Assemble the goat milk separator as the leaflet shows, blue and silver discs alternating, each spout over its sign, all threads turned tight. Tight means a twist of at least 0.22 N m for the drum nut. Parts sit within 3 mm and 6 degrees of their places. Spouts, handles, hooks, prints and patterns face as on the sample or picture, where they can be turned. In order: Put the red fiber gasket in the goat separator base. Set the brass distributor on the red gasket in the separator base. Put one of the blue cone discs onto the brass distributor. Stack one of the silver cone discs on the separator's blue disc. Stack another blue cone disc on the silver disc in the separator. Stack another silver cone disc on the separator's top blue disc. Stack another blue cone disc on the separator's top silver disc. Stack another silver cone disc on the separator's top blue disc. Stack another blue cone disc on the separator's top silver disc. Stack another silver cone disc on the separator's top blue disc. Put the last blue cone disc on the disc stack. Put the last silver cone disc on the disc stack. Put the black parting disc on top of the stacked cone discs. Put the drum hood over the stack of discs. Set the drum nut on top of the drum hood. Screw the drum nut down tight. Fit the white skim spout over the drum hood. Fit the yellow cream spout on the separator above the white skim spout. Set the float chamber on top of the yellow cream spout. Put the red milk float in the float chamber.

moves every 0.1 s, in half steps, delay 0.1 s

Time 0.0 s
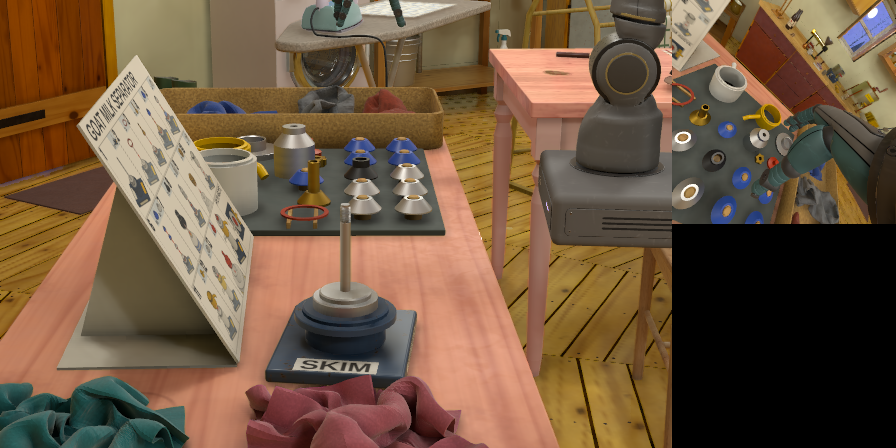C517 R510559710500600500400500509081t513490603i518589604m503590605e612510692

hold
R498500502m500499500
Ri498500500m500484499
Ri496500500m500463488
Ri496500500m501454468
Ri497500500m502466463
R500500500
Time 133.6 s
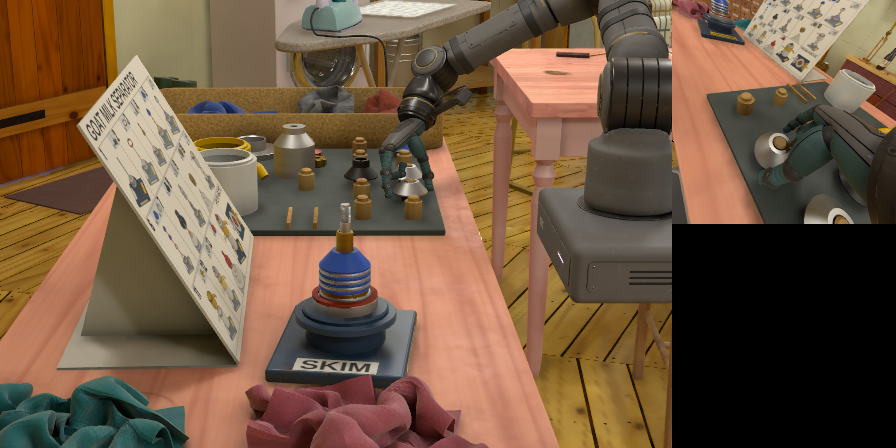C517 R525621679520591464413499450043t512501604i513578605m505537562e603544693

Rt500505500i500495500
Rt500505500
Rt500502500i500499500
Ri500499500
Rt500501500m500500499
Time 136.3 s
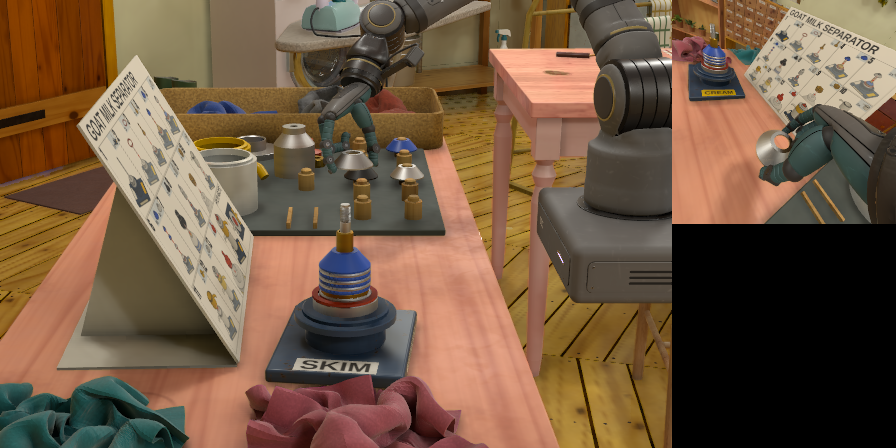C517 R501596623522591465415500448036t513506604i513572605m505537561e582527675

R476462358t500502500
R480462359
R486462359
R491462358498498502500
R495462358
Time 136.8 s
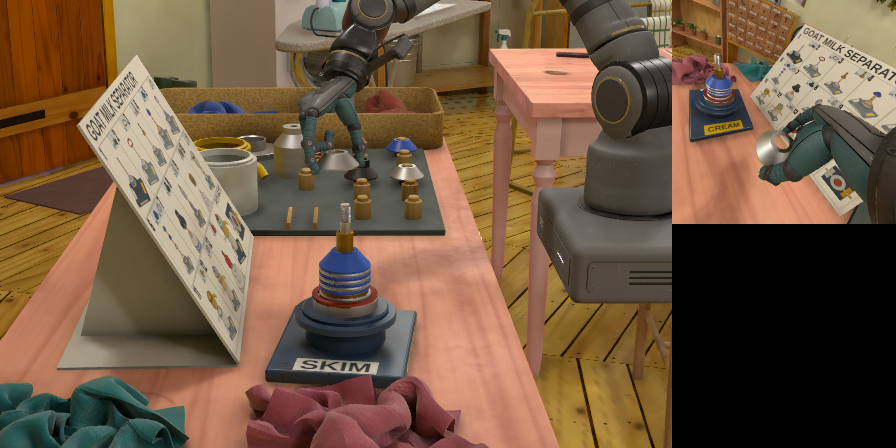C517 R496589596522591466415501447036t513506604i513572605m505537561e573522662

R499462357
R503464357t499501500
R509464358500498500500
R513466359
R515472359
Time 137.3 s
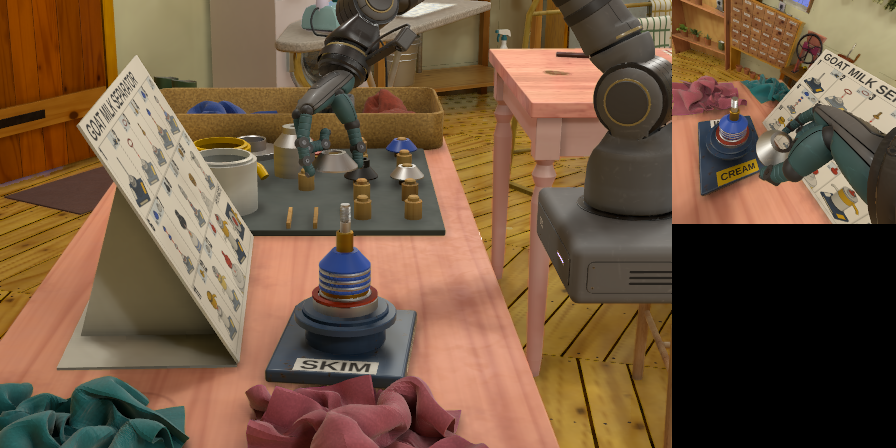C517 R496582567522591465416500446036t512506604i513572605m505537561e567521646

R516482363
R513500387
R510516417
R506518452
hold
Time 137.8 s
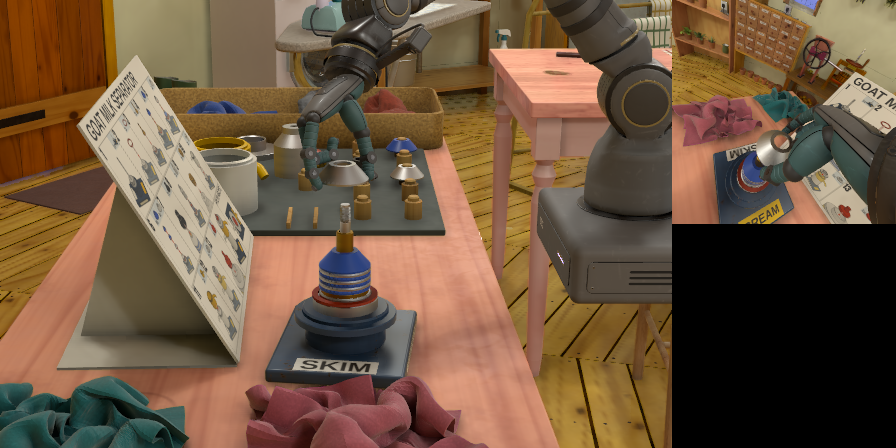C517 R498579543523591466416501446036t512506604i513572605m505537561e562523631

hold
Rt501502500
hold
hold
Rt500501500
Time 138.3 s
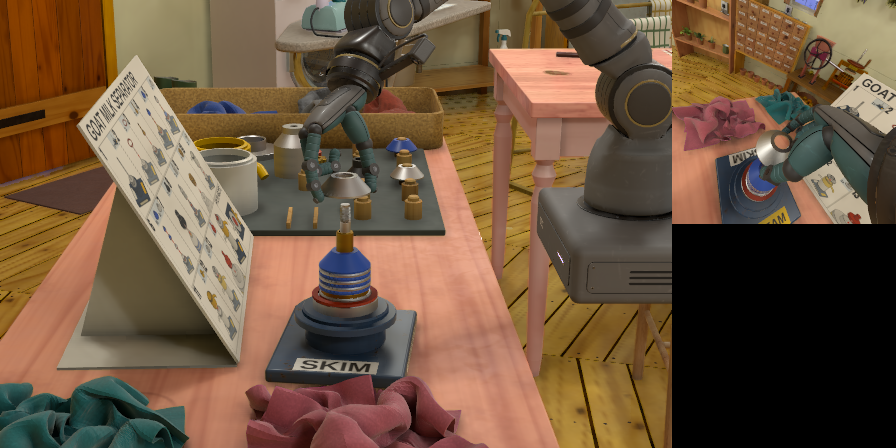C517 R499581540523591466416500446036t513506604i513572605m505537561e561524629

hold
R501498506
hold
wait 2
R500500502500498500500
hold
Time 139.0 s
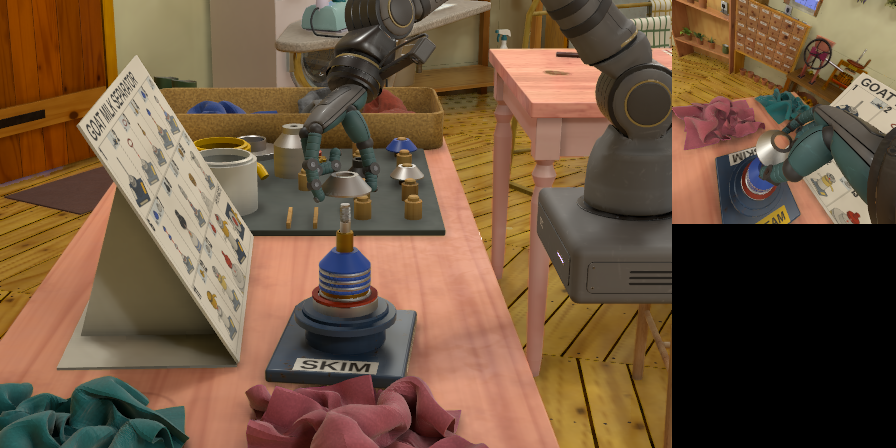C517 R499581540523591466416500446036t513506604i513572605m505537561e561524630

hold
R502520500502500500500
R502544500504500500500
R502568500506500501500
R500576502
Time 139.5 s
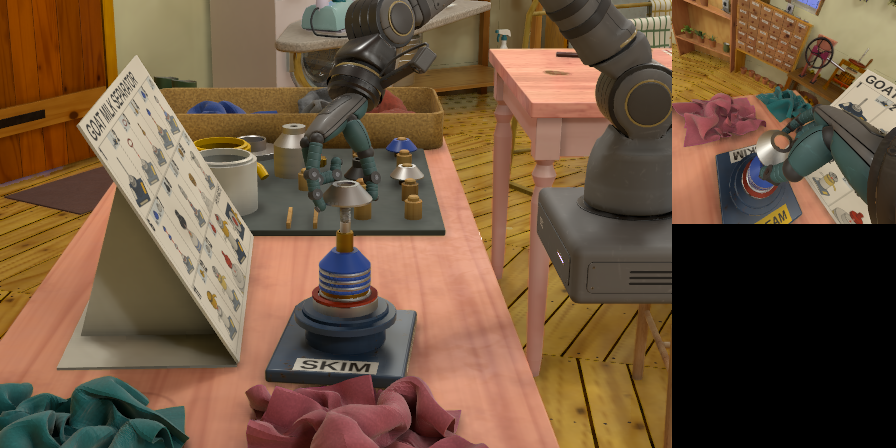C517 R499586540523592467416501445036t513506604i513572605m505537561e560525629

R500564502
R500548502
R500536502
R500530502
R500530502
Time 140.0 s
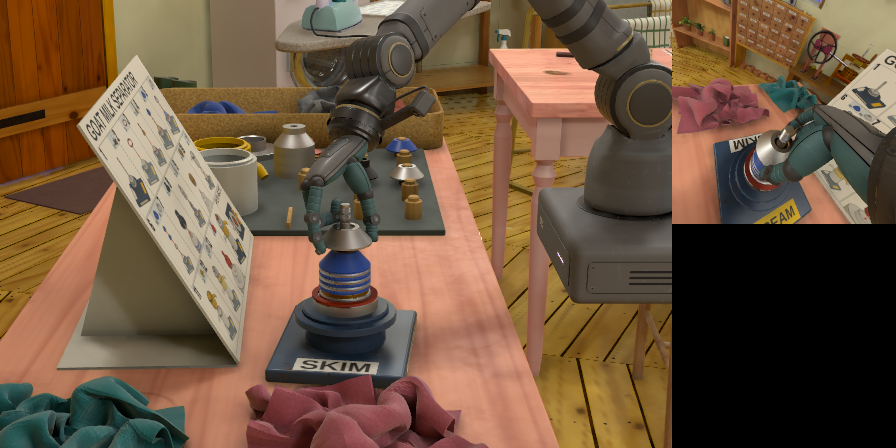C517 R499596540522592468416502445036t513506604i513572605m505537561e558527628

R500530502i500499500
R500522502t499500500i500501500
R500512502t500499500
Rt500498500i500503500
Rt500497500i500503500
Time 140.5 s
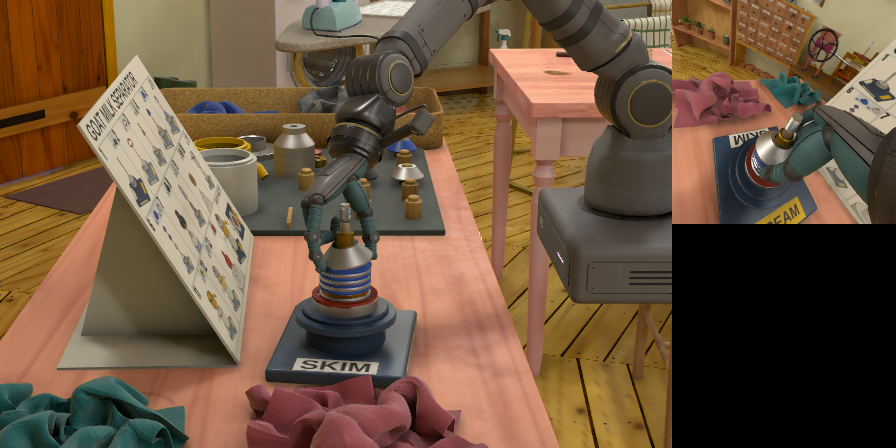C517 R499601540522592468416501445036t512506604i513572605m505537561e556528627

Rt500496500i500503500
Rt500496500i500504500m500500501
Ri500503500
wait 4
R500476502
R499454510
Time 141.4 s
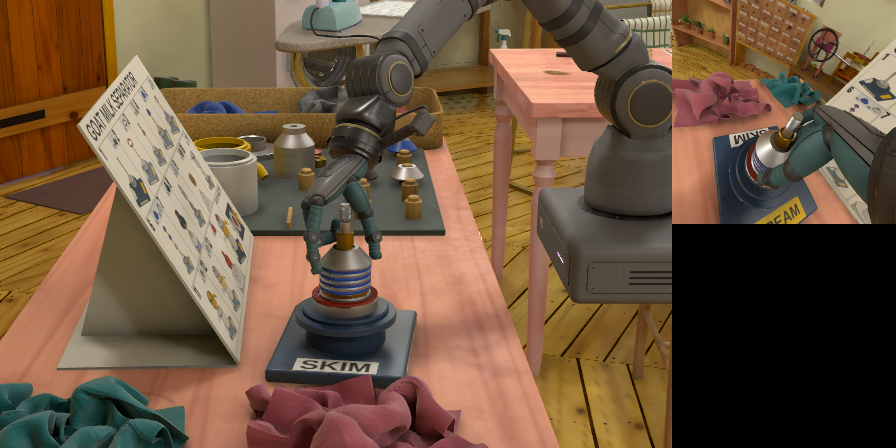C517 R499600540522592468416502445044t512501604i513578605m505537562e556528627

R493444545498506500500e522476537
R486452587498512502500e531470558
R480472622500516500500e535468575
R477488640500518500500
R479500647500520500500
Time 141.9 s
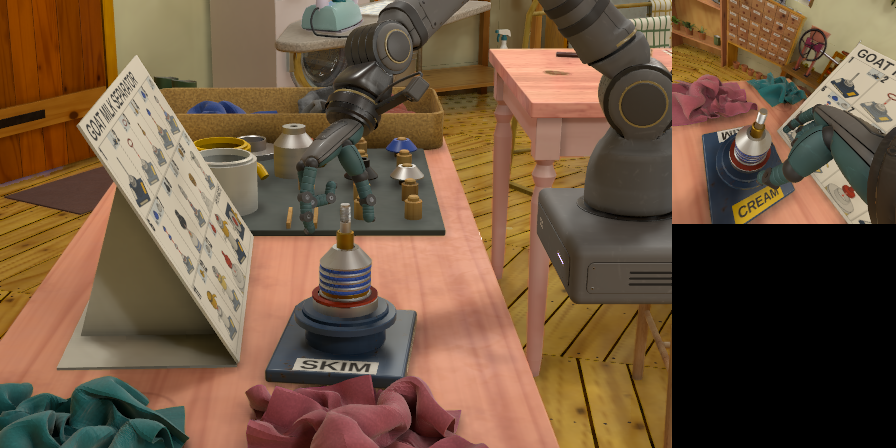C517 R497593556520592466413501451044t512501604i513578605m505537562e562523638

R478508648500520500500
R480510649500520500500
R484512651500520500500
R486512651500520500500
R490512652500522500500
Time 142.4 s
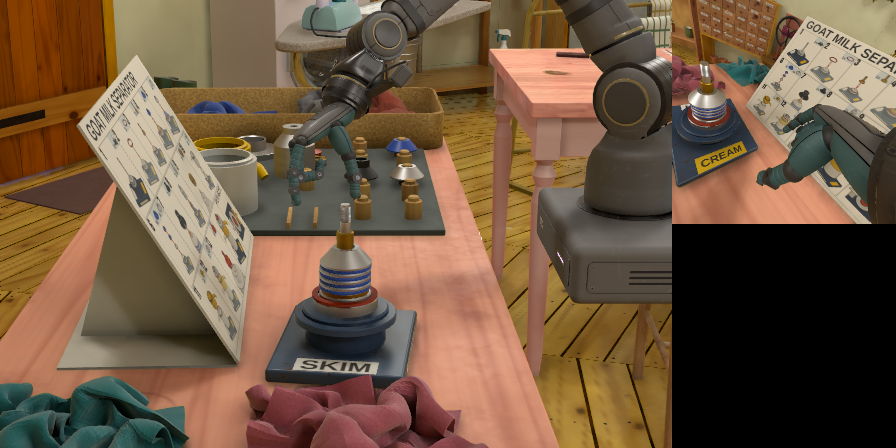C517 R493594585514592464407500464044t512501604i513578605m505537562e570520652

R492512650500522498500
R494512650500522498500
R498512651500520498500
R500512651500520500500
R504512652500520500500
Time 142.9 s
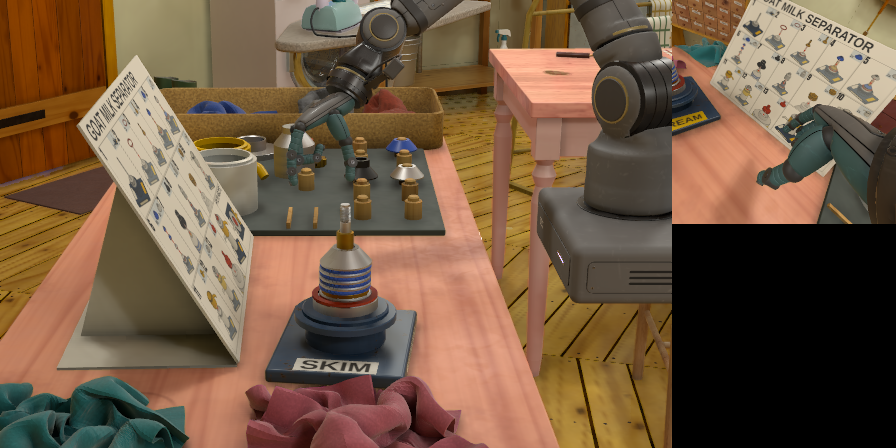C517 R491597614509592462402501478044t512501604i513578605m505537562e579520664

R508512650500520500500
R512512650500520500500
R515512649500522500500e548520552
R517512649500522500500e549522548
R519512649500522500500e545522544
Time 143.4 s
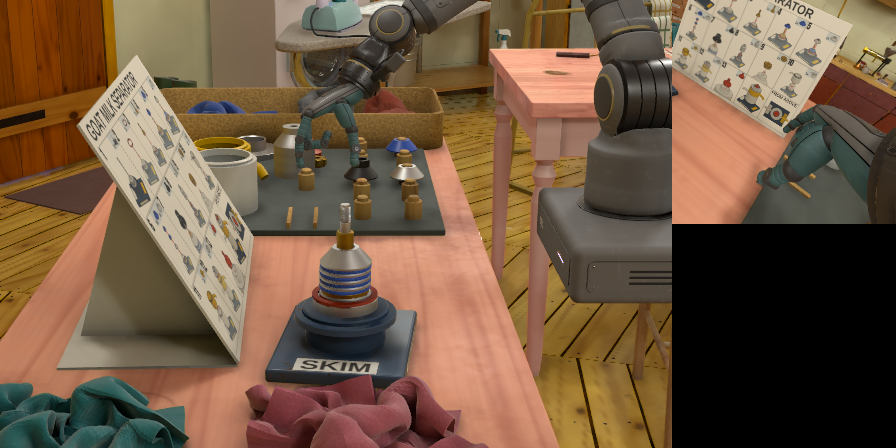C517 R493599640504592460400500490044t512501604i513578605m505537562e586523672

R521512649500522500500
R525514648500520500500
R529512646500520500500
R531514647500520500500
R535512645500522500500
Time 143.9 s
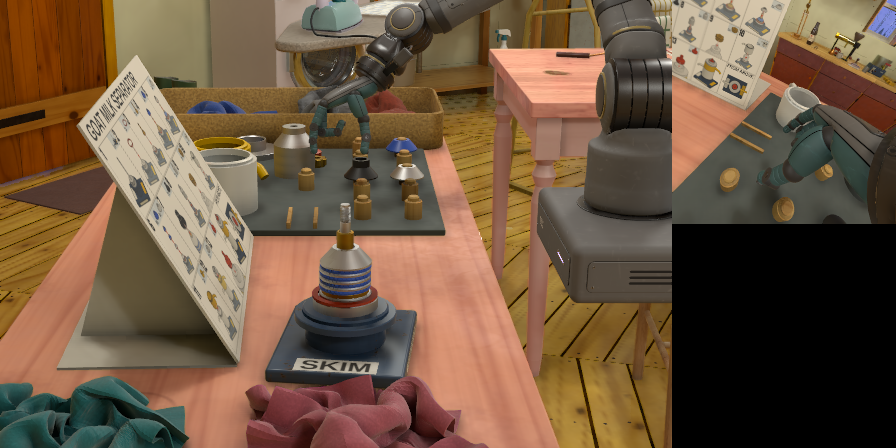C517 R498602672498592460400500506044t512501604i513578605m505537562e596528681

R537514645500522500500
R539512644500522500500
R541512644500522500500
R546512642500520500500
R548514641500520500500
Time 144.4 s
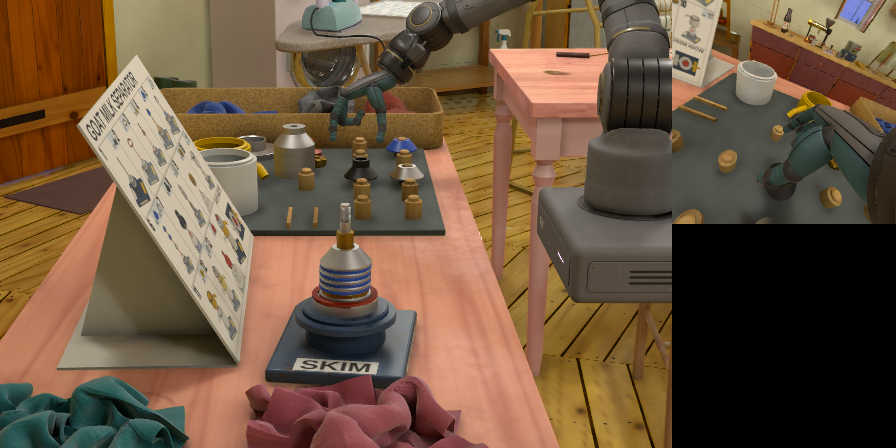C517 R505604698492591460402500519044t512501604i513578605m505537562e601533686

R550514639500520500500
R552514639500522500500
R554512637500522500500
R556512638500520500500
R558514636500520500500e507552529
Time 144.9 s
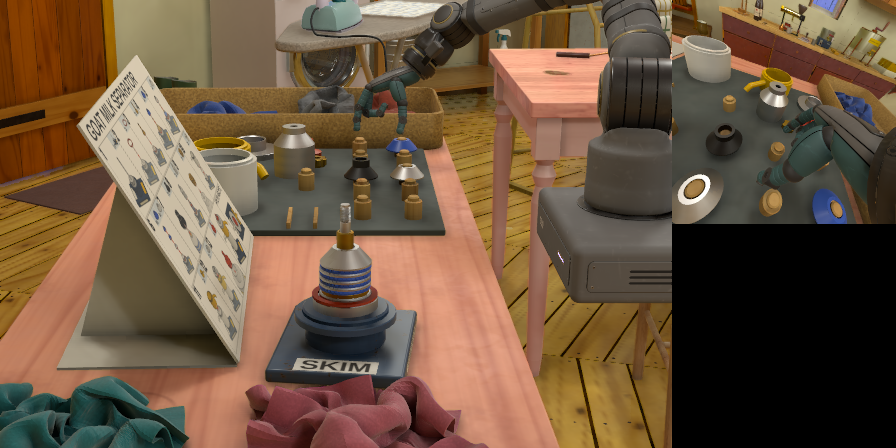C517 R515606726486591461406500533044t512501604i513578605m505537562e605540691

R557518630502520500500e503554529
R550524609502516498500
R537524581500512498500
R522520549500508498500
hold
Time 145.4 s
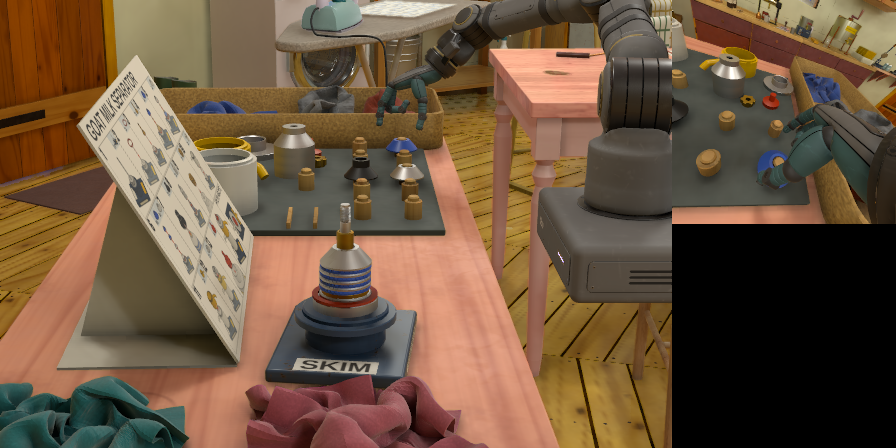C517 R525611749482591463410500543044t512501604i513578605m505537562e604551697

hold
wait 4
R498498498
R496498496
hold
hold
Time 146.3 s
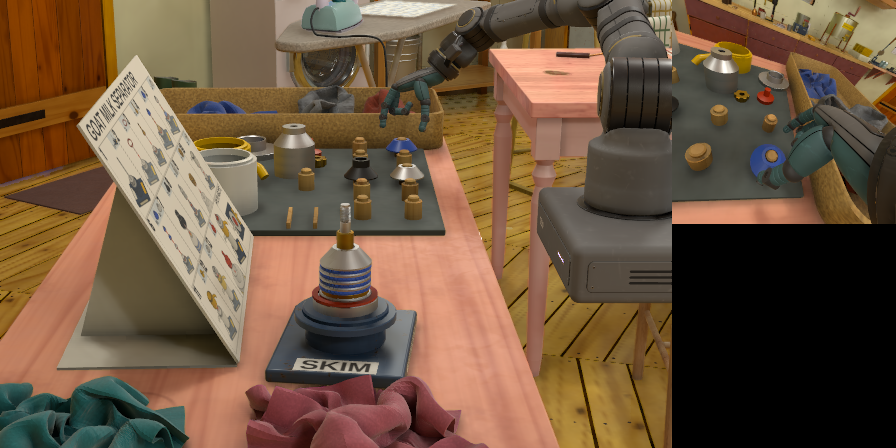C517 R526611750482591463410500544044t512501604i513578605m505537562e604551697

hold
R498512498
R498526498
R498540498
R498546500
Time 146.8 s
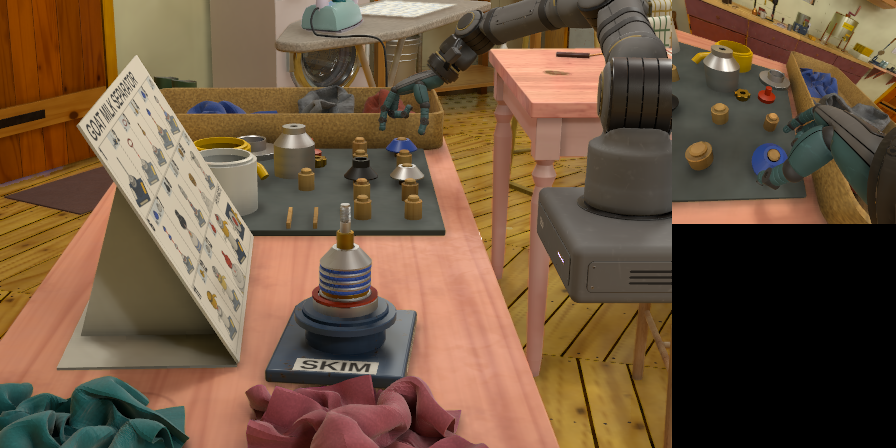C517 R525614749482591463410500544044t512501604i513578605m505537562e604552697

R498546500
R498540500
R500528500
R500514500502500500500
hold
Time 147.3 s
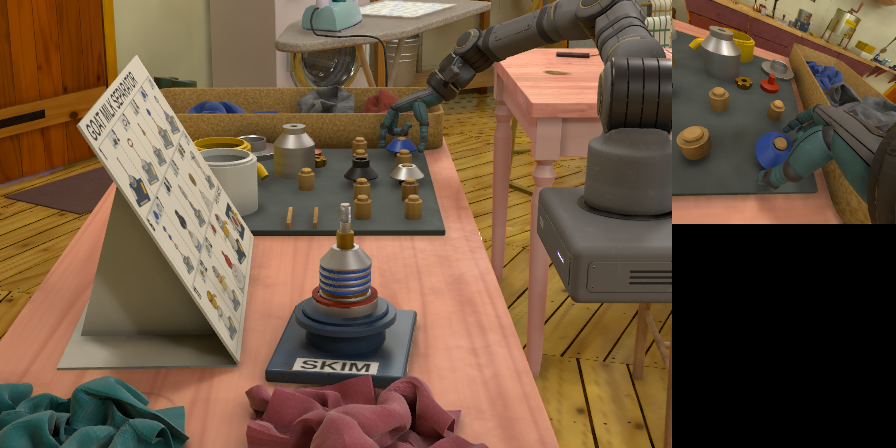C517 R525621749482591463410500544044t512501604i513578605m505537562e604556698

Rt500503500i500497500
Rt500506500i500495500
Ri500495500
Rt500501500i500499500
Rt500501500i500499500
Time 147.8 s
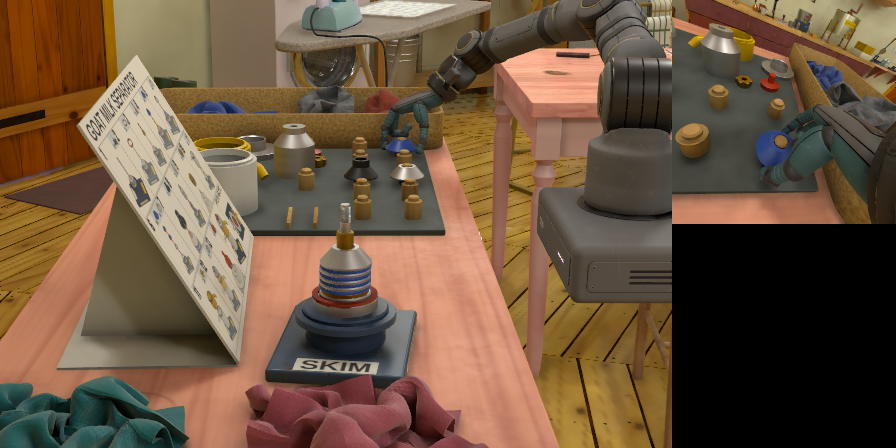C517 R525621749482591464410500544037t512506604i513573605m505537562e604556698

R498500498m500500499
hold
Rt501501500i500499500
hold
Rt500501500i500498500
hold
Rt500502500
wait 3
R498496500
R498482500
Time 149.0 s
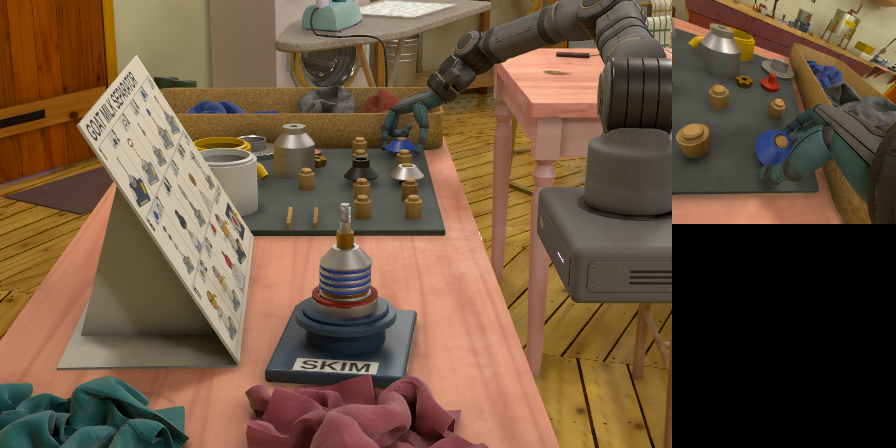C517 R525622749482591464410500544035t513507604i513572605m505537561e604556698

R496464496
R487444472500496500500
R475434443500492500500
R458436408500488500500
R447448385500486500500
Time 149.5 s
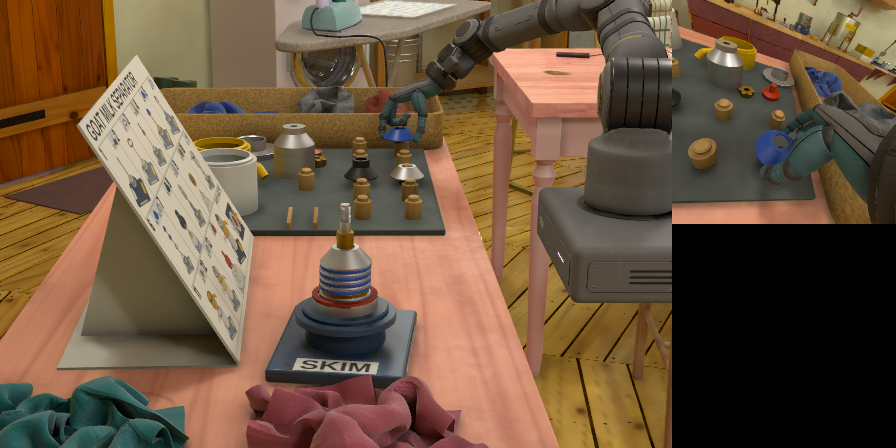C517 R523613745483592464409499542035t513507604i513572605m505537561e605548695

R441460368500484500500e504442468
R440468362500482500500
R442472358500482500500
R444474358498482500500
R446474357498482500500
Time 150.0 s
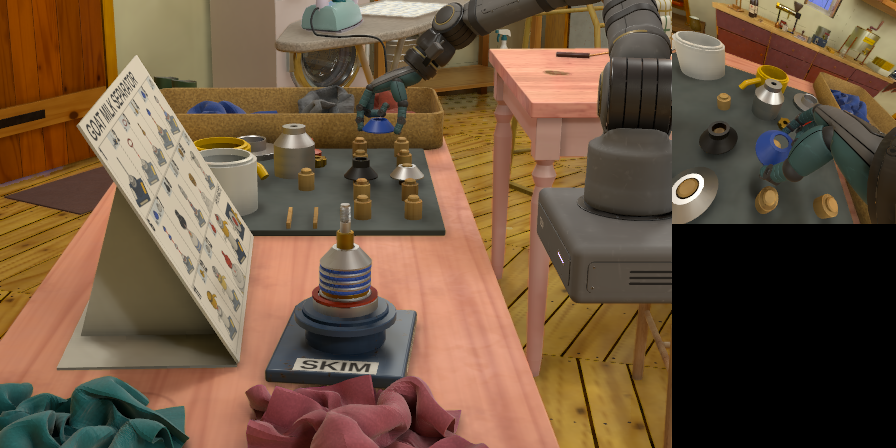C517 R512606719486592462405499532035t513507604i513572605m505537561e605537689

R449474355498482500500
R451474355500482500500
R453474353500482500500t499501500
R455474354500482500500
R459474352500482500500
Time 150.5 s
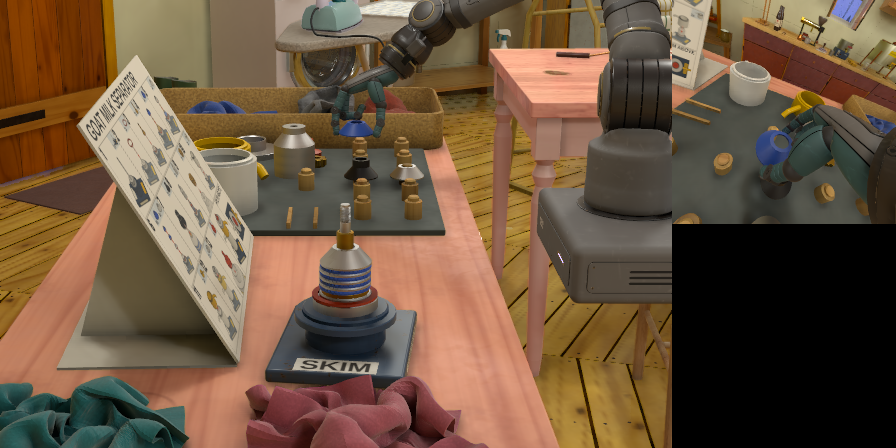C517 R503601694491592461402499522035t513507604i513572605m505537561e601530683

R463474351500482500500t500501500
R465474351500482500500
R469474351500482500500
R471474350500482500500
R475474350500482500500
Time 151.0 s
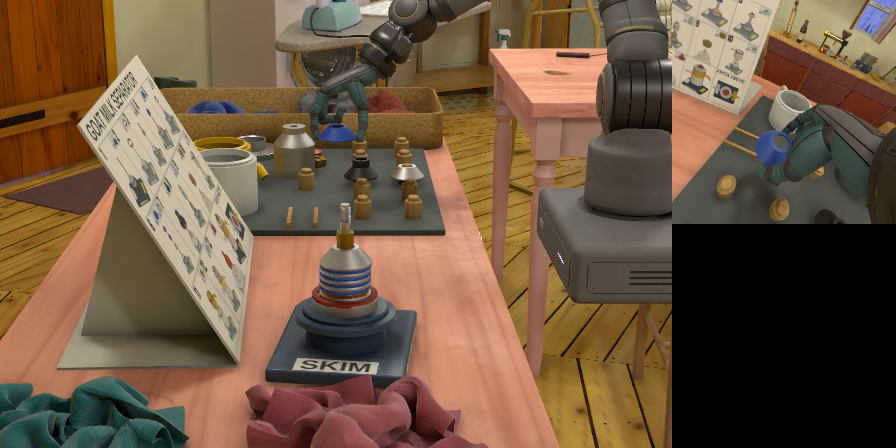C517 R495595662496592460400499509036t512506604i513572605m505537561e594522673

R478472348500482500500
R482474349500482500500
R486472349498482500500t501502500
R490474350498482500500
R492472348500482500500
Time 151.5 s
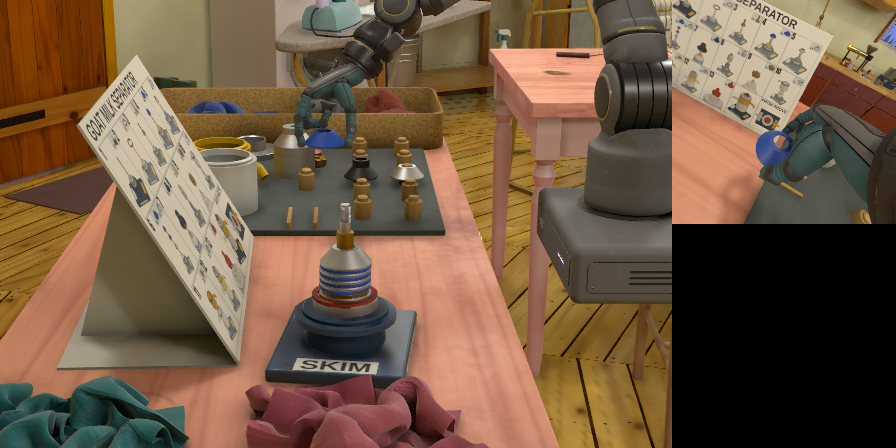C517 R492590632501592460400500496035t512507604i513572605m505537561e588517662

R494472348500482500500
R498472347500482500500t500501500
R502474349500482500500
R504474347500482500500
R508474348498482500500
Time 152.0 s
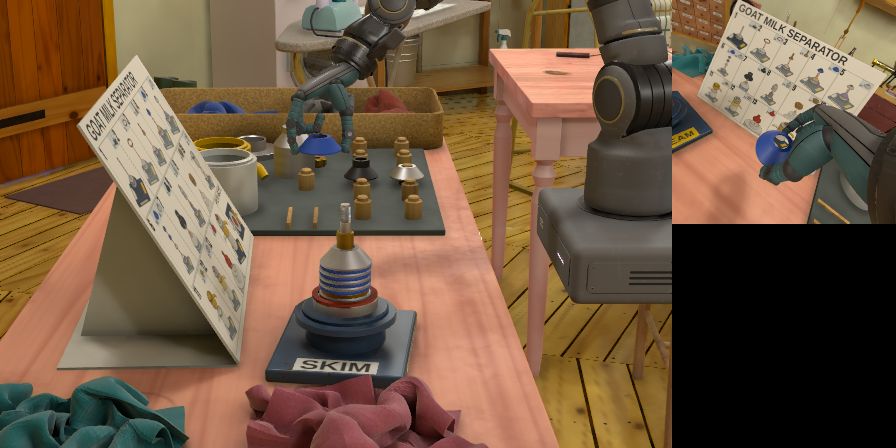C517 R491585602506592461401500484035t513507604i513572605m505537561e582515650

R510472348498482502500
R514472349500482502500
R518472349500482502500
R520474347500484500500
R522476348500484500500
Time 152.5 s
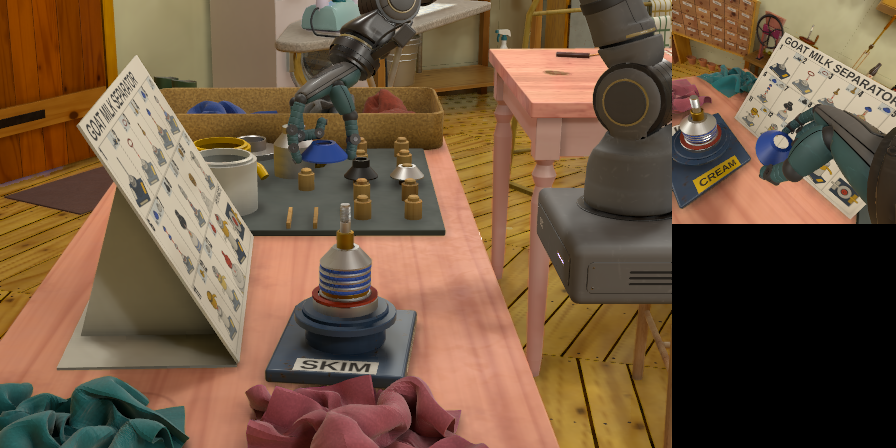C517 R493581575510592462404500474035t513507604i513572605m505537561e577515642

R524484348500484500500
R525492354500482502500e450528444
R522510382500486502500
R516524413498490500500
R510522451498494500500
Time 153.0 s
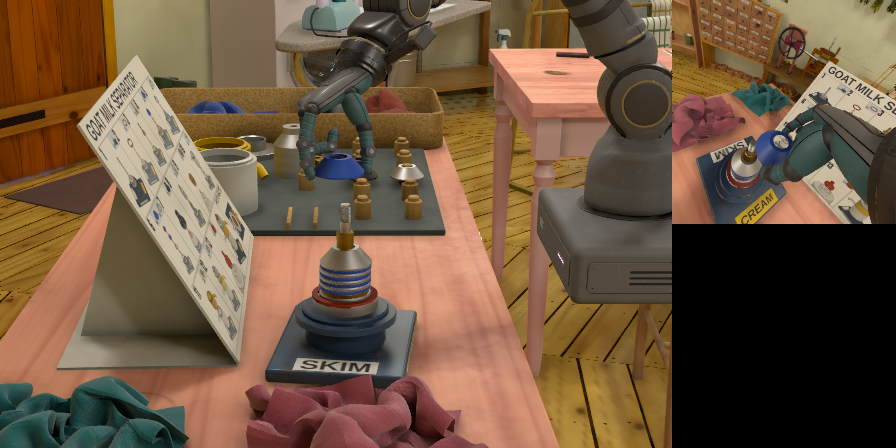C517 R498578547514592464407500463035t513507604i513572605m505537561e568519631

R505514476
hold
hold
hold
hold
hold
